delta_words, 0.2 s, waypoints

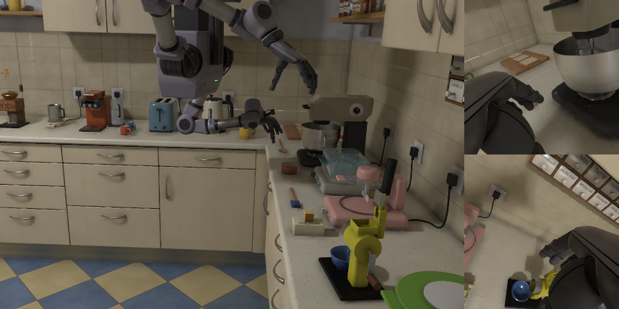R 179 159 1249, 0 100 0, 95 0 -32, 96, tips 15 -12 123, 26 105 124, 5 106 125, -16 106 122, -40 102 103. L 229 496 2036, 41 91 3, -32 18 -93, 96, tips 15 12 123, 26 -105 124, 5 -106 125, -16 -106 122, -40 -102 103. Base. Camera 1539, 1 28 96, 100 -2 0

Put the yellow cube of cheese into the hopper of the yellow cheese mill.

R right 0 tipaway 0 L left 1 tipaway 0 B509504539
